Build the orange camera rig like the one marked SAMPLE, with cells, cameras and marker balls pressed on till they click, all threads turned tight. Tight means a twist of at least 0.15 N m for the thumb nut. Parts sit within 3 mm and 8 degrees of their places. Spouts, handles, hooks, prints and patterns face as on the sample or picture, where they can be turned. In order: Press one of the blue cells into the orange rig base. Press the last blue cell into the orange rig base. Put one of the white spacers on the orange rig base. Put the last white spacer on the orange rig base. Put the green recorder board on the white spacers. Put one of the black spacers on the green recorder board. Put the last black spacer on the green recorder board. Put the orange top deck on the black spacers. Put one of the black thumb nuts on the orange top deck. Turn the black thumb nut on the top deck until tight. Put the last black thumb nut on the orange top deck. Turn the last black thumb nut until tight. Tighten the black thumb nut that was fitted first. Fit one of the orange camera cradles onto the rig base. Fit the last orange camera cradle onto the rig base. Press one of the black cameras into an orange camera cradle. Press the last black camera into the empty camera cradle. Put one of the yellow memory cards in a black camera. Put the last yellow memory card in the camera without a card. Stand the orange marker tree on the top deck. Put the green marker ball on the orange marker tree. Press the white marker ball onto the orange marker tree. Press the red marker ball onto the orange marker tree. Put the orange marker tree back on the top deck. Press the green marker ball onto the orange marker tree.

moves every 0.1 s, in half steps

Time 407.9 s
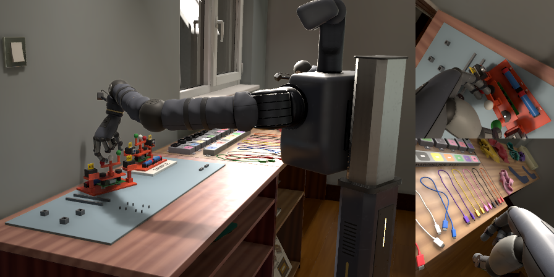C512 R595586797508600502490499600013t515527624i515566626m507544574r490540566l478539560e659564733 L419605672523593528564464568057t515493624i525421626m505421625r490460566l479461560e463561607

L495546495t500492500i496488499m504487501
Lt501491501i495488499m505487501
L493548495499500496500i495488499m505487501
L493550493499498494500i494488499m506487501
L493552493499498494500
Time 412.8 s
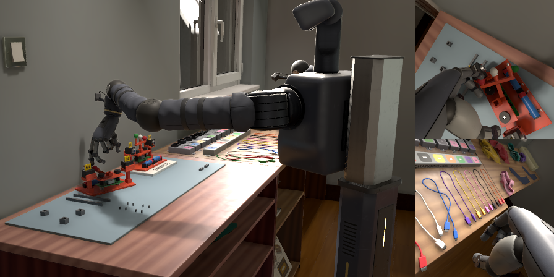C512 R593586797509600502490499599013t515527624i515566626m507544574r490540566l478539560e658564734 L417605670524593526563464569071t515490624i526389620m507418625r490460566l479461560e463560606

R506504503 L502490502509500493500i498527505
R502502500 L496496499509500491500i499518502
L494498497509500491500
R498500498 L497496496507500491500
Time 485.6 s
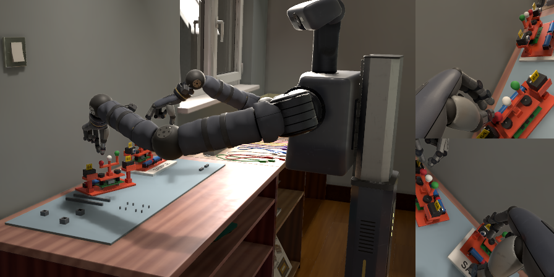C512 R455589708487599503401486508062t515511625i523602626m506576625r490540566l478539560e558574731 L412600663498598520543519412003t515462624i524444626m506444625r490460566l479461559e477574578

R430502418497468506500t500503500m500495500 L502508498498494500500
R431504422498470504500t500503500m500495500 L502508500498494500500
R437508429498472504500t500503500m500495500 L500508500500494500500
R442508436498476504500t500503500m500495500 L500506500500492498500
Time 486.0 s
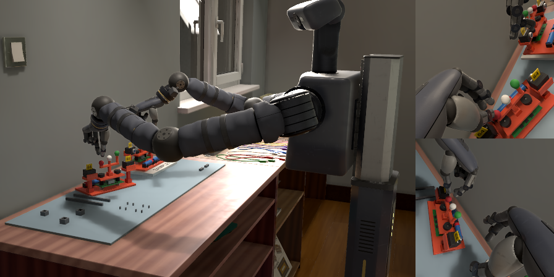C512 R442590693484599499402484488057t515514625i523602626m506570625r490540566l478539560e545573720 L412601663497598519546518413003t515462624i524444626m506444625r490460566l479461559e478575577

R448512449499482504500t500503500m500495500 L500506498500492498500
R455516458500486502500t500503500m500495500 L500506498500494500500
R462520465500490502500t500503500m500495500 L500506498498494500500
R466520469500492502500t500503500m500495500 L500506500498494500500
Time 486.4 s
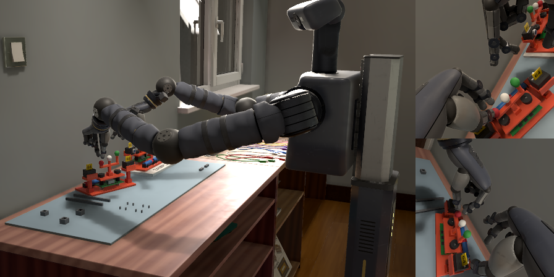C512 R431594682483599496404483477050t515518625i523602626m506563625r490540566l478539560e537572710 L412603663497598519552517416003t515462624i524444626m506444625r490460566l479461559e478576576

R467520474500492500500t500503500m500495500 L500506500500492500500
R471518476500494500500t500503500m500495500 L502506500500494500500
R475514479500496502500t500504500m500495500 L500504498500496500500
R480512483500496502500
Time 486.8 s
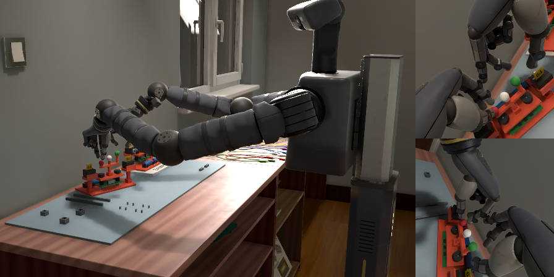C512 R425597677483598495405483472043t515522625i523602626m506557626r490540566l478539560e532570702 L412604662496598518555517418003t515462624i524444626m506444625r490460566l479461559e478577575

R489506491t500504500
R497502496t500504500
Rt500504500 Li500499500
Rt500504500
Rt500504500 Li500498500
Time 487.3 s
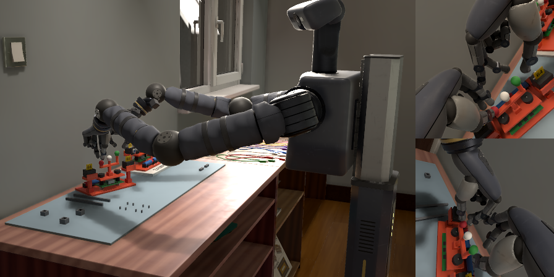C512 R424598677483598495406482472037t515526625i522601626m506556625r490540566l478539560e531570700 L412604662496598519555518418003t515462624i524445625m506444625r490460566l479461559e478577575

Rt500504500
Rt500504500
Rt500504500i502503499
Rt500504500 Li501497501
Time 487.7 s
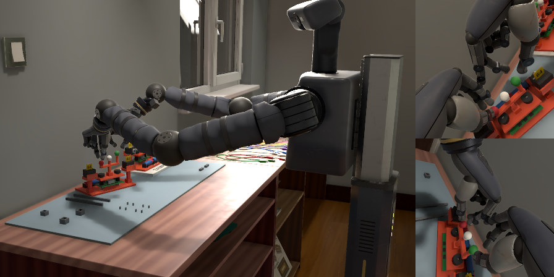C512 R424598677483598495406482472032t515532625i522601626m506556625r490540566l478539560e531570700 L412604662496598519555518418003t515462624i523445625m506444625r490460566l479461559e478577575

Rt500504500
Rt500504500
Rt500505498i502500500m500497499l500500499
Rt502519492i501492502m500491495r500500498l501501498
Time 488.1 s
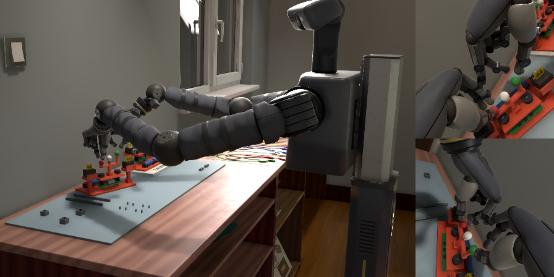C512 R424598677483598495406482472026t515537624i522600626m506556625r490540566l478539560e531570700 L412604662496598519555518418004t515462624i524443625m506444625r490460566l479461559e478577575

Rt500501500i502499499m500501500r500500501l501500500
Rt499496502i501502499r500500501
Ri501505498l500500501
Ri501505498
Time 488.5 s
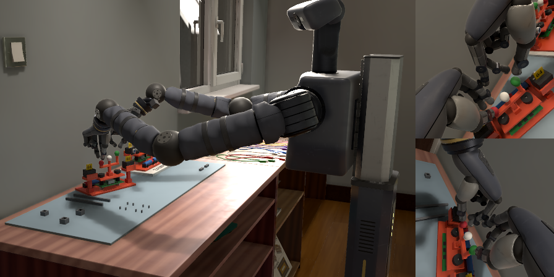C512 R424598677483598495406482472023t515538624i523594627m506556625r490540566l479539560e531570700 L412604662496598519555518418004t515462624i524443626m506444625r490460566l479461559e478577575

Ri501505498 Li500499500
Ri501505498 Li499500500
Rt501514495i501501500m500493497r500500499l500500499
Rt504530485i500492501m499486492r500500497l500500497
Rt506539475i499483502m499480488l501500497
Rt499489503i501507497m501504502r500500501l500500501 Li501501500
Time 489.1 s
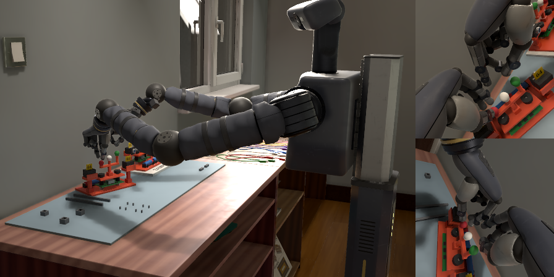C512 R424598676483598495406482472000t519562613i523587629m505545619r490540564l479539557e531570700 L412604663496598519555518418004t515462624i523443626m506444625r490460566l479461559e478577575

Rt496475511i501511496
hold
Ri501501499
Ri501496500m500502501
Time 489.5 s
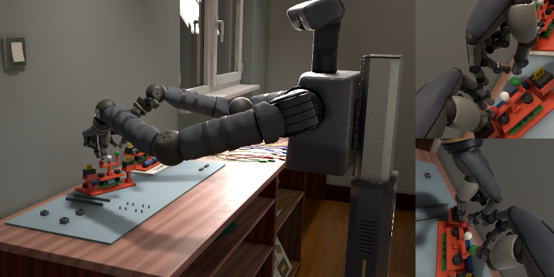C512 R424598677483598495406482472022t515539624i523595625m506555625r490540566l478539559e531570700 L412604662496598519555517418003t515462624i524444626m506444625r490460566l479461559e478577575

Ri501495500
Li500499500
Ri500496500
Ri500495500
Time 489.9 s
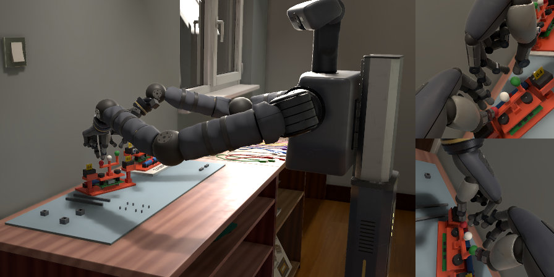C512 R424598677483598495406482472020t515537624i524589626m506556625r490540566l478539559e531570700 L412604663496598519555517418004t515462624i524444625m506444625r490460566l479461559e478577575

hold
Ri500496500
Ri500495500
Rt500498500i500495500
Ri500495500
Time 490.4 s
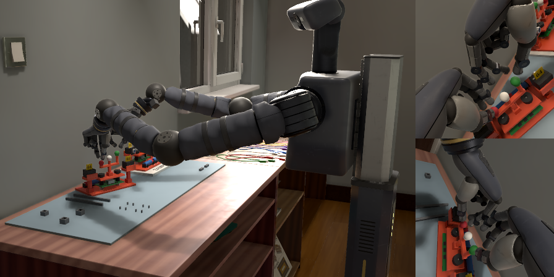C512 R424598677483598495406482472017t515537624i524582626m506556625r490540566l478539559e531570700 L412604663496598519555517418004t515462624i524443625m506444625r490460566l479461559e478577575

Ri500495500
Rt500498500i500495500
Ri500495500
Rt500498500i500495500
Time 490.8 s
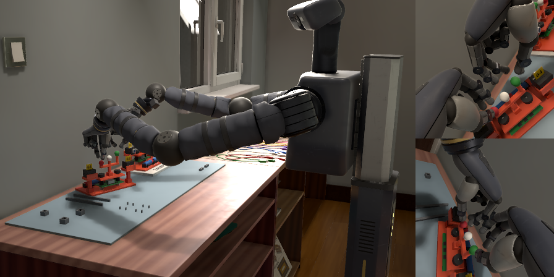C512 R424598677483598495406482472017t515535624i524577626m506556625r490540566l478539559e531570700 L412604663496598519555517418004t515462624i524443625m506444625r490460566l479461559e478577575

Ri500494500
Rt500498500i500494500
Ri500494500
Ri500494500
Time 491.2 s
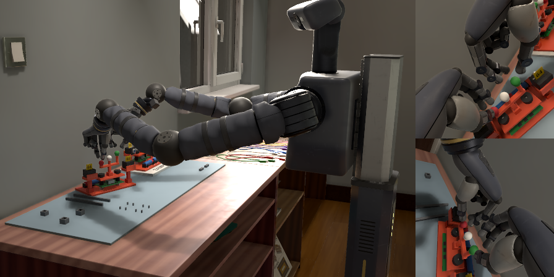C512 R424598677483598495406482472015t514533624i524570626m506556625r490540566l478539559e531570700 L412604663496598519555517418004t515462624i524443625m506444625r490460566l479461559e478577575

Ri500494500
Rt501499500i500494500
Ri500494500
Ri500494500
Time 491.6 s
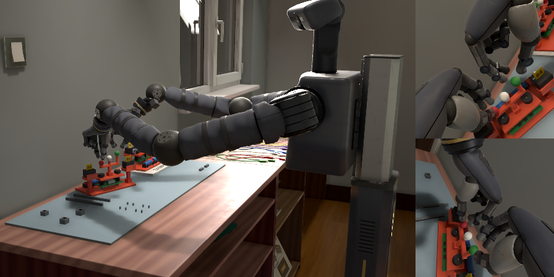C512 R424598677483598495406482472012t515532624i524561626m506556625r490540566l478539559e531570700 L412604663496598518555517418004t515462624i524443625m506444625r490460566l479461559e478577575

Rt500503499i499498499m500499499
Rt502520493i498491496m499491495r500500498l501500498
Rt500504501i500498500m500501500r500500501l501500500
Rr500500501
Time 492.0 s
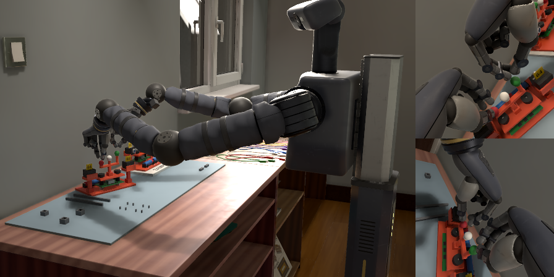C512 R424598677483598495406482472000t516543621i523554624m506551623r490540565l479539558e531570700 L412604662496598518555517418004t515462624i524443625m506444625r490460566l479461559e478577575

Rt499494503i501503502m501504502r500500501l500500501
Ri500501500m500502501
R500502500t500501500 L502502500
R500508498 L502506502
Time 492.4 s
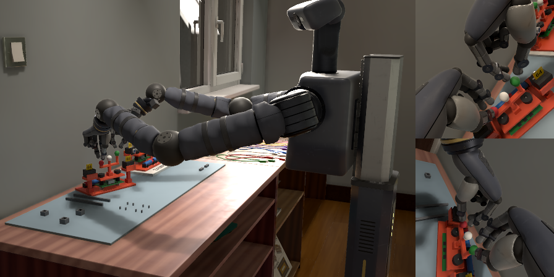C512 R424598677483598495406482472005t515537624i523557625m506556625r490540566l479539559e531570700 L413605663496598519555517418004t515462624i524443625m506444625r490460566l479461559e478577575

R500514498 L502510502
R500514498 L500512502
R500512500 L500510500
R500508500 L500508500
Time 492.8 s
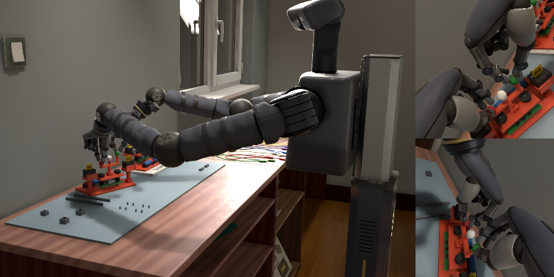C512 R424601676483598495406482472004t515538624i523557625m506557625r490540566l479539559e532571700 L412607663496598518555517418004t515462624i524443625m506444625r490460566l479461559e478578575

R502508500 L500508500
R502506500 L500508500
R500506500 L502508500
Ri500499500 L500508500498500500500
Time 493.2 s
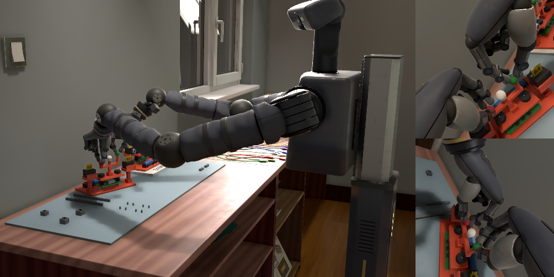C512 R424602676483598495406482472004t515538624i523556625m506557625r490540566l479539559e532572700 L413607663496598519555518418004t515462624i524443625m506443626r490460566l479461559e479578575

hold
Rt500499500
Rm501499500 Lt500501500m500501499
Ri500500501
Rt499500500
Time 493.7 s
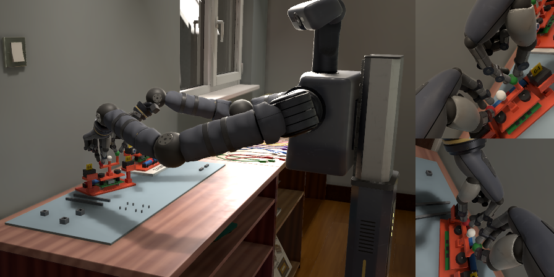C512 R424602676483598495406482472004t516537624i524556626m507556625r490540566l479539559e532572700 L413608663496598518555517418005t515463624i524443625m506443625r490460566l479461559e479578576

R500506500t499500500
R500508502 L500508500m500502500
R499512504 L500512500
R499516504i501501500 L500516500
R499520504t499501500m499500500 L500520500
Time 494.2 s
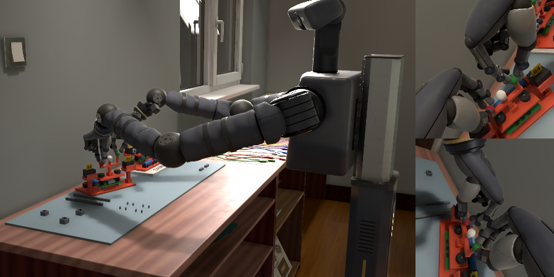C512 R424602676482598495406481472004t515537625i524555626m507556625r490540566l479539559e532572700 L413608663496598518555518418005t515463624i524443625m507442626r490460566l479461559e479578576

R497522506 L498522500
Lt499501501m500504499
Ri500501500
Lm499505498
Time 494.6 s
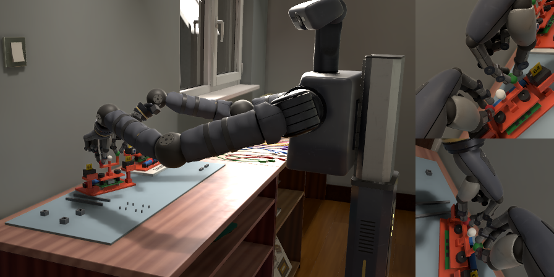C512 R424602677482598495406481472004t514538624i524557626m506557625r490540566l479539559e532573700 L413608663495598519555518418004t516462624i524443625m507441627r490460566l479461559e479579576

Ri499500500
Lm499506497
Rm501499500 Lt499503501m500506497
R498520502t501499500 L498522500
R496524503 L496526499m500507497
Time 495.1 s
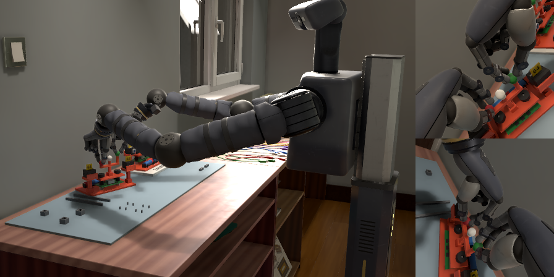C512 R424602677482598495406481472004t515538624i524557626m506557626r490540566l479539559e532573700 L413608663495598519555518418005t515462624i524443625m506442626r490460566l479461559e479579576

R496530503i499499499 L496530501t499503501
R496534503 L494534501m500507497
R496536503i499498499 L494536499m500508497
R495536505m500499499 L494538499
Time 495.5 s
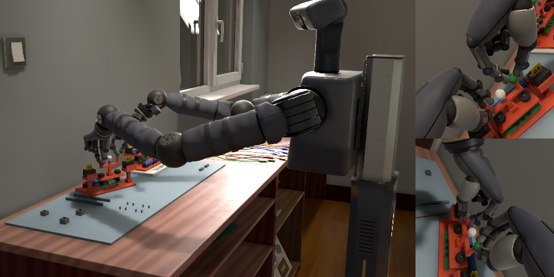C512 R424603677481598495406480472005t515537624i524558625m506557626r490540566l479539559e532573699 L413608663495598519555519418005t515462625i524443625m507442626r490460566l479461559e479579576

Rt500501500i499500500m500498499 Lm500508496
Rt501506498i500498499m500496498r500500498l500500499 Lm499509496
Rm500495498r500500497l500500498
Rl501500497 Lm499510496
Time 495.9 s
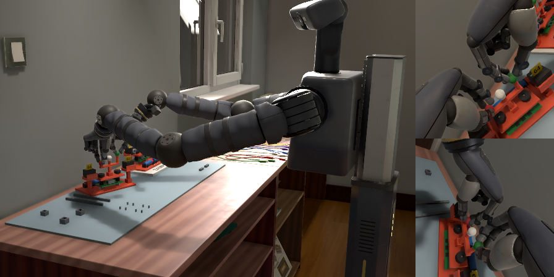C512 R424603677481598495406480472004t515539623i524559625m506557625r490540564l478539558e532573699 L412608663495598519555519418005t515462624i524443625m506442626r490460566l479461559e479579576

R496534503r500500497 L496536499t498504501
Rr500501498l500501498
R494538503 L496538499m499511495
R493542505 L494540499t498503500
R493546505i499497500 L494542499
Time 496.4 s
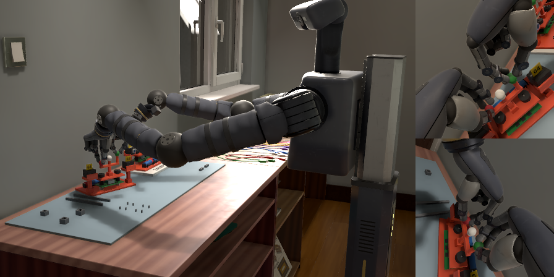C512 R424603677481598495406480472004t515539623i524558624m506557625r490541562l478540556e532573699 L413608663495598519555519418005t515463624i524443625m506442626r490460566l479461559e479579576

R493550505 L494544499m500511495
Lt499505501m500509496
Lt500497499i499503499m500505497
Lt501491497i499506498m500507497r500500498l500499498
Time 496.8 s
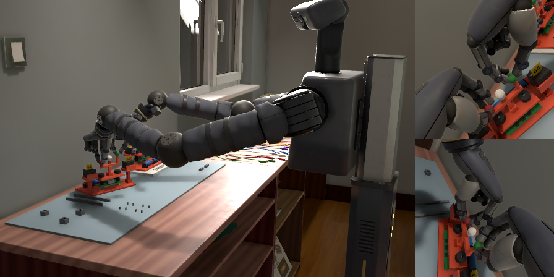C512 R424603677480598495406479472004t515538623i524559625m506557625r490541562l478540556e532573699 L413608663494598520555519418005t515463623i524444625m506442625r490460566l479461559e479579577

R494548503501500492500 Lt502484495i498509497m500509496r500500497l501500497
Lt501490497i499505498m500508497
Lr500500497l500500497
R494550503 L492542501t500492498r500500497
R494552503 L492544501t500498500i499502499m500506498r500499498
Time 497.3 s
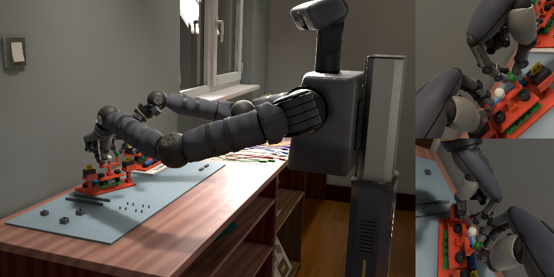C512 R424603677480598495406480472004t515538623i524559625m506557625r490541562l478540556e532573699 L413609663494598520555519419002t516460622i524445625m507440626r490460561l479461555e479579576

R494556503 L492546501l500499500
R494558503 L492550501r500499501
R493560505 L492552503
R491560505
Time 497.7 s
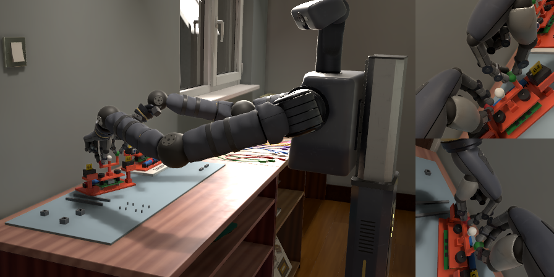C512 R424603677480598495406479472005t515538623i524559625m506557625r490541562l478540556e532573699 L413609663494598520555520419003t516460623i523444625m507440626r490459561l478460555e479579576

hold
hold
R493562505 L492554501
R493566505 L492556501
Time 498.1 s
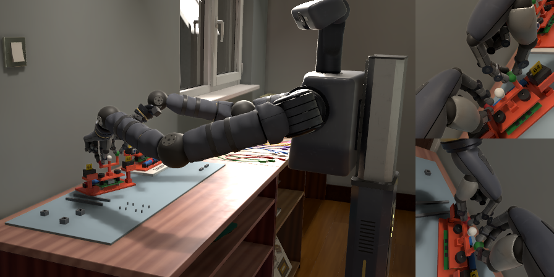C512 R424603677480598495406479472005t515538623i524559625m506557625r490541562l478540556e532573699 L413609663494598520555520419003t516460623i523444625m507439626r490459561l478460555e479579577

R491568505 L492560501
R491570505 L490562503m499507498l501500501
Lr500500501
Rl501500501
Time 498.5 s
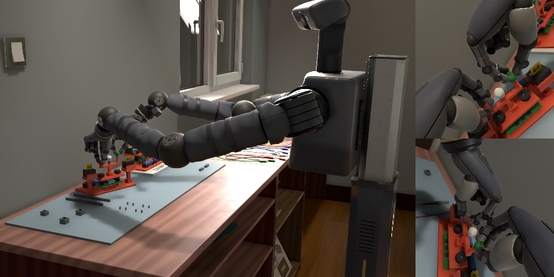C512 R424603677479598495407478472005t515538623i525559625m506557625r490541562l478540556e532574699 L413609663493598520554521419003t516459622i523444625m506439626r490459562l479460556e479580577

hold
Li500503499
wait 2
R491560505 L492552501
R493550505e502504500 L492544503
